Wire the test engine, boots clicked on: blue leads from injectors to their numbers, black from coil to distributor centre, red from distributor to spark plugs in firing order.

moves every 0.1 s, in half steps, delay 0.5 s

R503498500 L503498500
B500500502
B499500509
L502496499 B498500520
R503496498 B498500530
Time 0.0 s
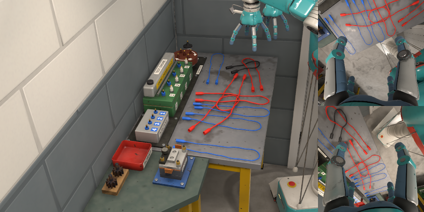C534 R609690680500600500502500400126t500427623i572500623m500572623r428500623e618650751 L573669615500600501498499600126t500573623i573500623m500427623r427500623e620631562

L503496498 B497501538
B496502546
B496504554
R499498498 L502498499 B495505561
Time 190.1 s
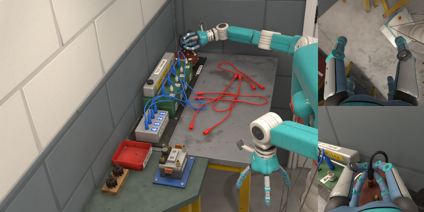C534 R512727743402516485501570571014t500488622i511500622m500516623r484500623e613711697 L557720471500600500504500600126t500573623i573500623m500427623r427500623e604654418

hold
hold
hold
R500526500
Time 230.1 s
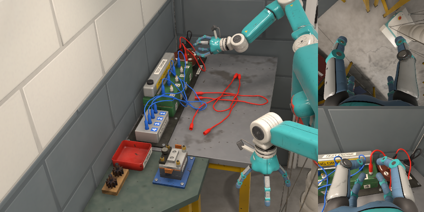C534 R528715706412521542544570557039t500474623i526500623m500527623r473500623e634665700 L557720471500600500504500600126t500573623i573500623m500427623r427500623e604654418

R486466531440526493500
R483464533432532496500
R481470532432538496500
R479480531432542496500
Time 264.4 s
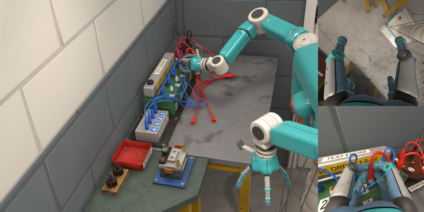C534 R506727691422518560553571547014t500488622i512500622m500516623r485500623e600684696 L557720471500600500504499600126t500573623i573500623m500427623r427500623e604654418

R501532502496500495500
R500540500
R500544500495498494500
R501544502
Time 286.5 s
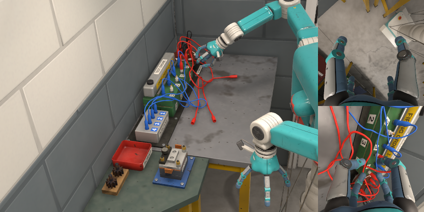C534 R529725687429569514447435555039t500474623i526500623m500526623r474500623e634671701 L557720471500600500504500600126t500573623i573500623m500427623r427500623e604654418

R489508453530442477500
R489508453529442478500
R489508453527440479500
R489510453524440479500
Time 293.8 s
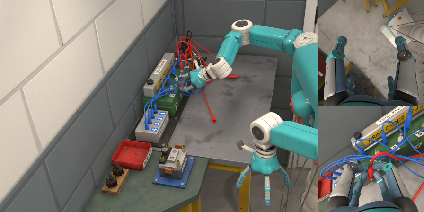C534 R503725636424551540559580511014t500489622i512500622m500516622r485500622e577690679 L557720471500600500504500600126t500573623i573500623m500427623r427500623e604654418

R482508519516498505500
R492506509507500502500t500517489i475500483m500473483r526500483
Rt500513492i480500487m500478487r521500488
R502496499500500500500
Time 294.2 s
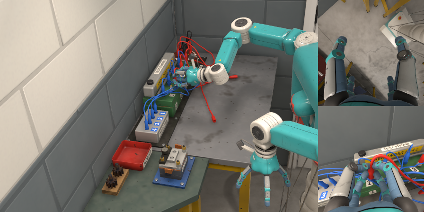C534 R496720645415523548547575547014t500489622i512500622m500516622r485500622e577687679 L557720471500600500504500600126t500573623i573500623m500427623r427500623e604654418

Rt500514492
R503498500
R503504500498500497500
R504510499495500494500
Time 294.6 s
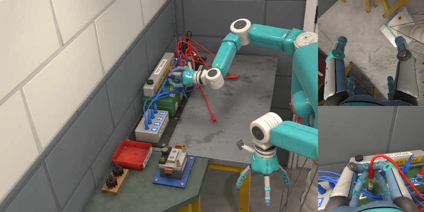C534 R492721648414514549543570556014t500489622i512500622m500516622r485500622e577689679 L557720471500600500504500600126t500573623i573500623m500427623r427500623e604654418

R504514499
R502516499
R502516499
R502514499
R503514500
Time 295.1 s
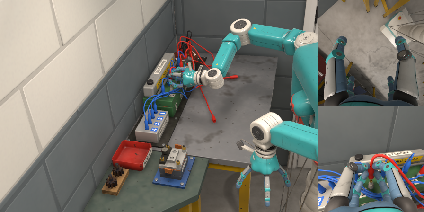C534 R493722648414516549545570555014t500489622i512500622m500516622r485500622e577689679 L557720471500600500504500600126t500573623i573500623m500427623r427500623e604654418

R503516500t500515491i478500486m500476486r523500486
R500516500t500517489i475500483m500473483r526500484
Rt500519487i473500480m500471481r528500481
Rt500520487i472500479m500470480r529500480
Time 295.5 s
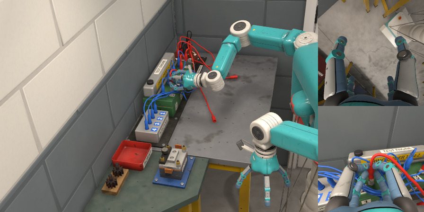C534 R493726648414517549545570555014t500489622i512500622m500516622r485500622e576690678 L557720471500600500504500600126t500573623i573500623m500427623r427500623e604654418

hold
R501510502
R501520502
R501530502498500494500
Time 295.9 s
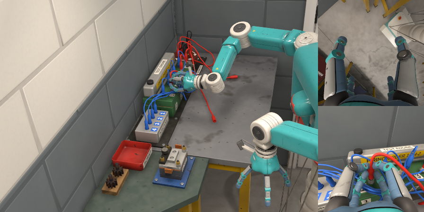C534 R493727648414516549545571555014t500489622i512500622m500516622r485500622e576692678 L557720471500600500504500600126t500573623i573500623m500427623r427500623e604654418

R500540500
R501550502497500492500
R501542502
R503538500
R501520502
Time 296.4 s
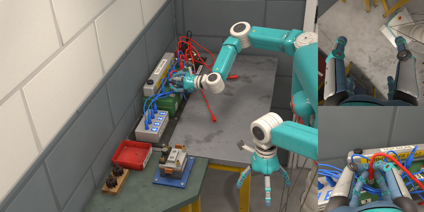C534 R493727648414516549544571555014t500489622i512500622m500516622r485500622e576692678 L557720471500600500504500600126t500573623i573500623m500427623r427500623e604654418

R501500502
R501492502
R501488502
Rt500517489i475500483m500473483r526500483
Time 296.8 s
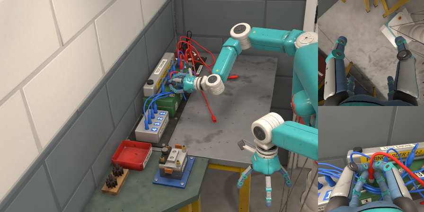C534 R493729648414516549544571554014t500488622i512500622m500516623r485500622e576694677 L558720470500600501504499600126t500573623i573500623m500427623r427500623e604654418

Ri475500482m500472482r527500482
Rt500519487i472500480m500470480r529500480
Rm500470479
Ri473500480m500470480
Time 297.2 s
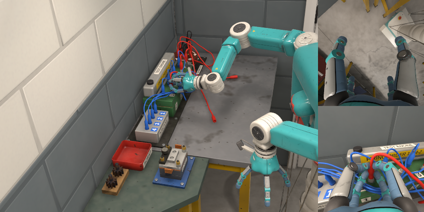C534 R493729648415520549547570554014t500489622i512500622m500516623r485500622e576692678 L557720471500600500504500600126t500573623i573500623m500427623r427500623e604654418

R502492499t500512492i481500487m500478487r521500487
Rt500497498i499500497m500495496r504500496
Rt500486501i513500501m500508500r491500500
R506488498t500485502i515500502m500511501r489500501
R514486492t500486502i516500502m500511501r489500501
R525488486t500495501i508500501m500506501r494500501
R545482476494500495500i502500500m500502500r498500500
R565476466484500492500t500501500m500499500
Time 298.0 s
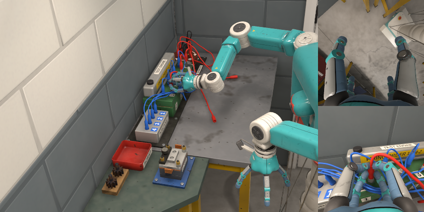C534 R493728648415520549547570553015t500488622i512500622m500516622r484500622e576692678 L557720471500600500504500600126t500573623i573500623m500427623r427500623e604654418

R572484463469504486500
R569498465456508478500e509486508
R560508470448512472500
R555514473444514470500
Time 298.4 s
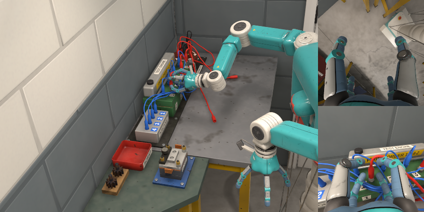C534 R495726647415519549547570554041t500473623i527500623m500527623r473500623e577691679 L557720471500600500504500600126t500573623i573500623m500427623r427500623e604654418

R552520476443518468500
R547522479443522465500
R541526479445524464500
R540528480448528462500
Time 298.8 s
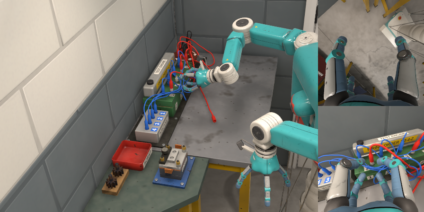C534 R509724639419539545556575536039t500473623i527500623m500526623r473500623e579688681 L557720471500600500504500600126t500573623i573500623m500427623r427500623e604654418

R538532484451530459500
R535538483453530458500
R535546483457530457500
R531552484462530456500
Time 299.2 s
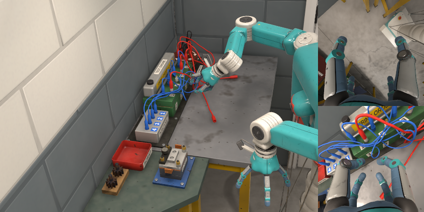C534 R521729633438572530575566497039t500473623i527500623m500526623r473500623e582687684 L557720471500600500504500600126t500573623i573500623m500427623r427500623e604654418

R523556487468528461500
R517554489476524468500
R510544493485514476500
R505532496492508486500
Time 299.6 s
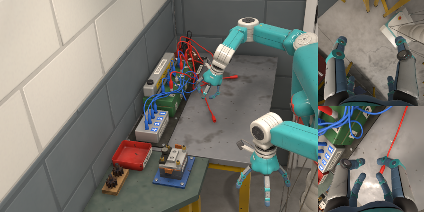C534 R529737629467594509585534459039t500473623i527500623m500526623r473500623e585690686 L557720471500600500504500600126t500573623i573500623m500427623r427500623e604654418

R503516498
hold
R501498502500500500500
hold
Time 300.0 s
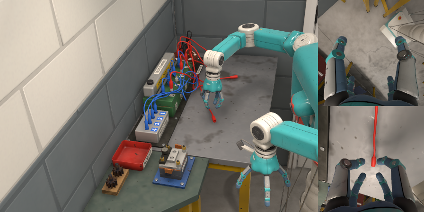C534 R535749625495599488579497438039t500473623i527500623m500526623r473500623e586698686 L557720471500600500504500600126t500573623i573500623m500427623r427500623e604654418

R501500502
R502514499
R502528499
R503534498497498500500
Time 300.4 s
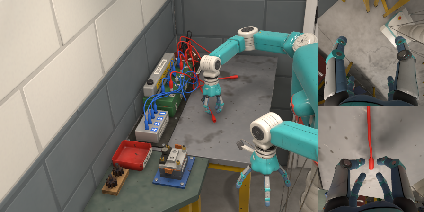C534 R536754625501599485576489436039t500473623i527500623m500526623r473500623e585700685 L557720471500600500504500600126t500573623i573500623m500427623r427500623e604654418

R502534496
R503524498500500500500
R502512499
hold
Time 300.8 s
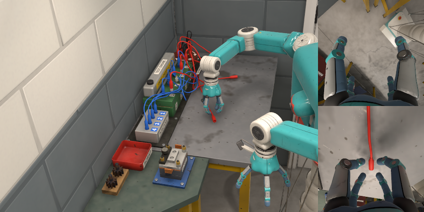C534 R536755625501599485576489436039t500473623i527500623m500526623r473500623e586701685 L557720471500600500504500600126t500573623i573500623m500427623r427500623e604654418

hold
hold
R501506502t500504500i496500500m500495500r504500500
hold
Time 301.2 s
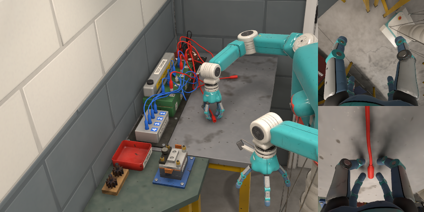C534 R536762624501599484576488436038t500474623i527500623m500526623r473500623e586705685 L557720471500600500504500600126t500573623i573500623m500427623r427500623e604654418

Rm500495500r504500500
Rt500503501i496500501m500495500r504500500
Rt500503501m500495500r504500500
Rt500503501i496500501m500495500r504500500
Rt500504500i496500500m500495500r504500500
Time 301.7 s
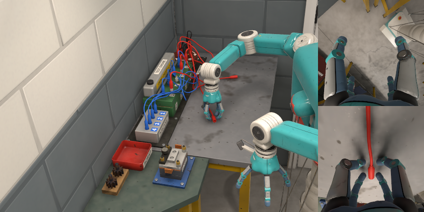C534 R536763625501599484576489436034t500476623i524500623m500524623r475500623e586705685 L557720471500600500504500600126t500573623i573500623m500427623r427500623e604654418

Rt500504500i496500500m500495500r504500500
Rt500504500i496500500m500500499r499500500
Rt500503501i496500501r499500500
Rt500499501i496500501
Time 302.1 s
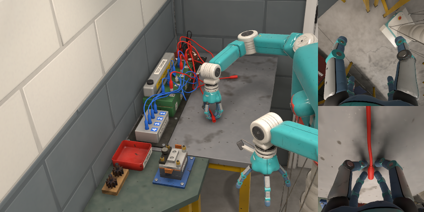C534 R536763625501599484576489436024t500481623i520500623m500519623r479500623e586705685 L557720471500600500504500600126t500573623i573500623m500427623r427500623e604654418

Ri496500500
Rt500507496i490500494m500487495r512500495
Rt500515491i479500486m500476487r524500487
Rt500521486i472500478m500469479r531500479
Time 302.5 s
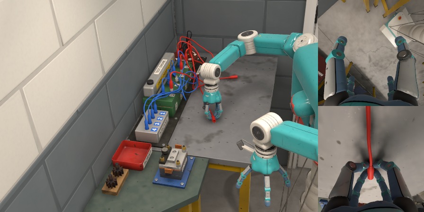C534 R536763625501599484576489436018t500486623i515500623m500518624r480500623e586705685 L557720471500600500504500600126t500573623i573500623m500427623r427500623e604654418

Rt500520487m500471480r529500480
R503498500t500519488i473500480m500472481r528500482
R502486506501498502500i474500480
R501470512502496503500
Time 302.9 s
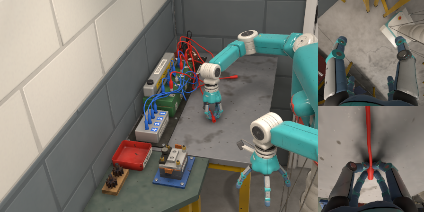C534 R536763625501599484576489436015t500487622i512500622m500516622r482500623e586705685 L557720471500600500504500600126t500573623i573500623m500427623r427500623e604654418

R499448528506494511500t500513493i481500488m500479488r521500489
R499434548511490517500m500480488r520500489
R499432571517482525500
R501438587521478531500
R504444595527476535500
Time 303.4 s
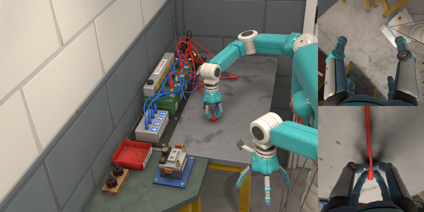C534 R536762625501599484577489437012t500489621i511500621m500515622r483500622e586705685 L557720471500600500504500600126t500573623i573500623m500427623r427500623e604654418

R506448594527476535500
R506454591528476534500
R509458588531476531500
R513460586533478530500
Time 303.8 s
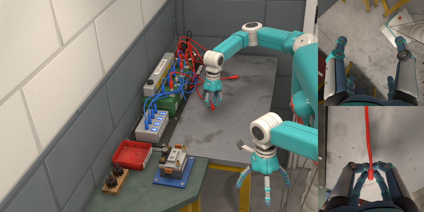C534 R535750635490599491582504443013t500488622i511500622m500515622r483500622e592696691 L557720471500600500504500600126t500573623i573500623m500427623r427500623e604654418

R514464585534480532500
R513468586536480531500
R511472584537480529500
R512476582540482530500
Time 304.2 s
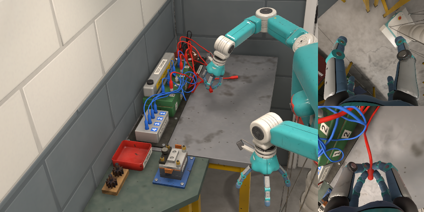C534 R535739656464593507586535462013t500488622i511500622m500515622r483500622e609683699 L557720471500600500504500600126t500573623i573500623m500427623r427500623e604654418

R512480582542484529500
R509482578545486529500
R506484578546486528500
R502488576545488526500
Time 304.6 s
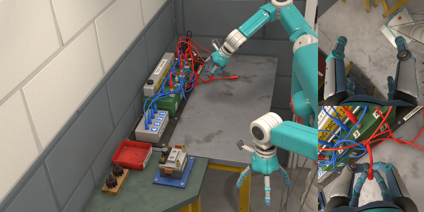C534 R537731675442578522578561489013t500488622i511500622m500515622r483500622e627669701 L557720471500600500504500600126t500573623i573500623m500427623r427500623e604654418

R498494574544492525500
R490500576543494523500
R481504575539494521500
R471506567529496515500
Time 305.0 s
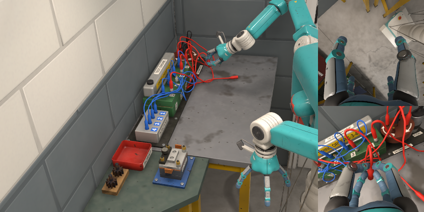C534 R539727693424555535563575520013t500488622i511500622m500515622r483500622e637659698 L557720471500600500504500600126t500573623i573500623m500427623r427500623e604654418

R462508559517498509500
R453506551
R450504543
R452500536
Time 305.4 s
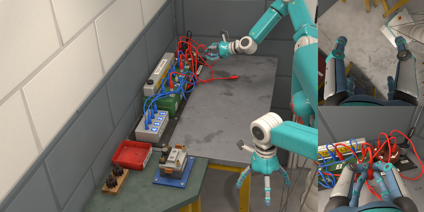C534 R539725710414527543547574548013t500488622i511500622m500515622r483500622e637661698 L557720471500600500504500600126t500573623i573500623m500427623r427500623e604654418

R455498534
R459496531e473522501
R463496528
R473494518
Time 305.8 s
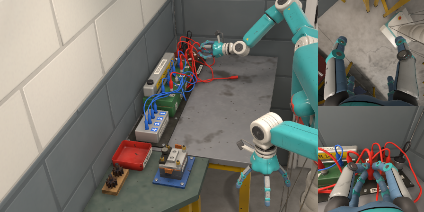C534 R530727724411514544541569559013t500488622i511500622m500515622r483500622e632671701 L557720471500600500504500600126t500573623i573500623m500427623r427500623e604654418

R484496512
hold
hold
hold
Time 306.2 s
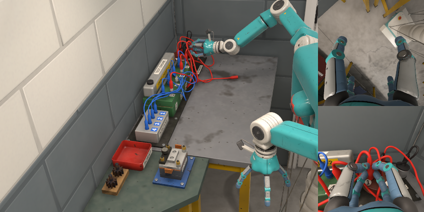C534 R520728732411514544541569559013t500488622i511500622m500515622r483500622e627678702 L557720471500600500504500600126t500573623i573500623m500427623r427500623e604655418

R506500498500500497500
R510504497499500496500
R508508497
R503512498
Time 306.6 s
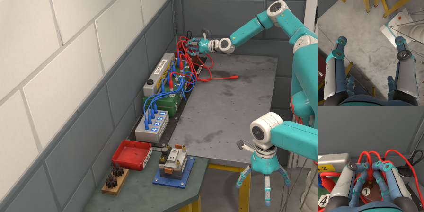C534 R516727734411514544541569559013t500488622i511500622m500515622r483500622e624680702 L557720471500600500504500600126t500573623i573500623m500427623r427500623e604655418

R502512499
R500512500
R500514500
R503518500t500514491i480500486m500478487r522500487
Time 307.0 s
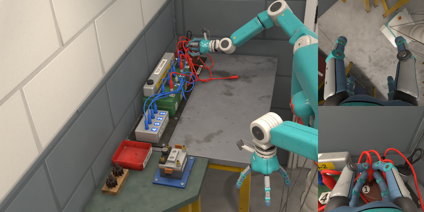C534 R517728734412516544542569559013t500488622i511500622m500515622r483500622e624679702 L557720471500600500504500600126t500573623i573500623m500427623r427500623e604655418

R503518500t500516490i477500484m500476485r525500485
R503512500500500497500t500518488i474500481m500473482r527500482
Rt500519488i473500480m500472481r528500481
hold
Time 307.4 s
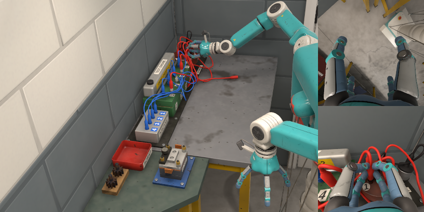C534 R517731734412516544542569559013t500488622i511500622m500515622r483500622e624681702 L557720471500600500504500600126t500573623i573500623m500427623r427500623e604655418

R501512502
R501524502498500497500
R501538502496500495500
R501548502
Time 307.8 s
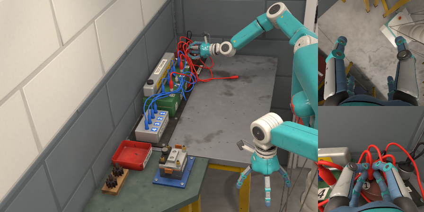C534 R517732734412515544542568560013t500489622i511500622m500515622r483500622e623682702 L557720471500600501504499600126t500573623i573500623m500427623r427500623e604655418

R503554500497500492500
R501556502
R503552500
R503528500
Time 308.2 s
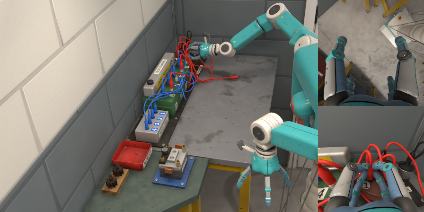C534 R517733734412516544542569559012t500489622i511500622m500515622r483500622e623683702 L557720470500600501504499600126t500573623i573500623m500427623r427500623e604655418

R501502502
R501494502
R501490502
R501490502
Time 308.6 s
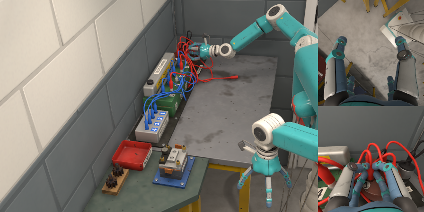C534 R517734734412514545542569560013t500488622i511500622m500514622r484500622e622685702 L558720470500600501504499600126t500573623i573500623m500427623r427500623e604655418

Rt500517489i476500483m500474483r526500484
Rt500519487i474500480m500472480r528500481
Rt500519488m500472481
Rt500518488i474500481
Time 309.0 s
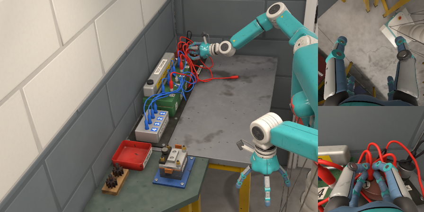C534 R517733734412519544544568558012t500489622i511500622m500515622r483500622e623682702 L557720471500600500504500600126t500573623i573500623m500427623r427500623e604655418

Rt500511493i483500488m500480488r520500488
R503492500t500497499i501500498m500497497r504500497
Rt500486501i514500501m500510501r492500501
R504490499t500485502i516500502m500512501r490500501
R515488494t500487502i516500502m500512502r491500501
R525488486t500495501i508500501m500507501r493500501
R541468479t500499500i502500500m500502500r497500500
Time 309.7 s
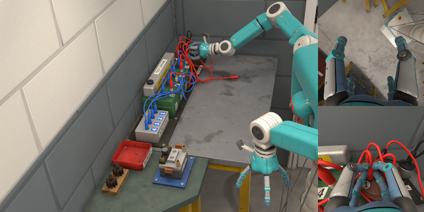C534 R517733734412519544544568558012t500489622i511500622m500515622r483500622e623682702 L557720471500600500504500600126t500573623i573500623m500427623r427500623e604655418

R555448473497500500500t500501500r501500500
R558442471480504503500i499500500
R551450474460508507500
R541470479446514511500
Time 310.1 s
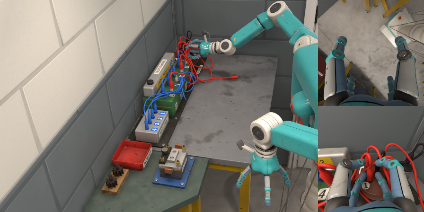C534 R518731733412518544544568558036t500474623i524500623m500524623r475500623e624680702 L557720471500600500504500600126t500573623i573500623m500427623r427500623e604655418

R537486482435518514500
R531496484431522515500
R528500487431524515500
R526504488432528514500
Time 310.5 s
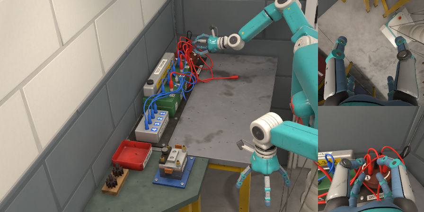C534 R529722728413521544544572554039t500474623i527500623m500526623r473500623e633667700 L557720471500600500504500600126t500573623i573500623m500427623r427500623e604655418

R524504489432530514500
R522504489432532514500
R523506490434534512500
R521506491436538511500
